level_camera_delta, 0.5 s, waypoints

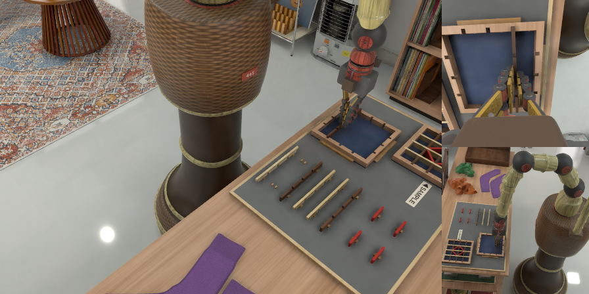R 368 793 893, 1 100 -1, -69 1 72, 5. Base. Camera 843, 0 71 70, 100 0 0

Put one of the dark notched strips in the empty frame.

R499514501500500501495 B500500500
